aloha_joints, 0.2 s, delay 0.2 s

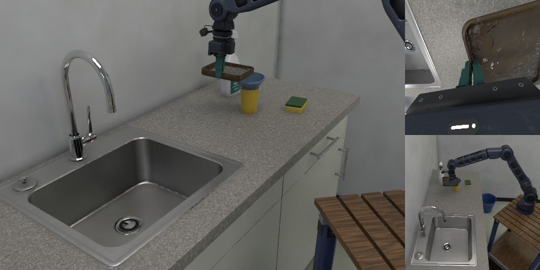R joints -33 35 13 78 -4 65 -8, 754 482 1094, -1 7 -100, 80 -60 -5, 5. Camera -642 737 1546, 89 -12 -44, -14 -99 -2
[-0.582, 0.617, 0.224, 1.360, -0.075, 1.135, -0.137, 0.05]

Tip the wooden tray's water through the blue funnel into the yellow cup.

[-0.562, 0.605, 0.239, 1.371, -0.049, 1.112, -0.155, 0.00]
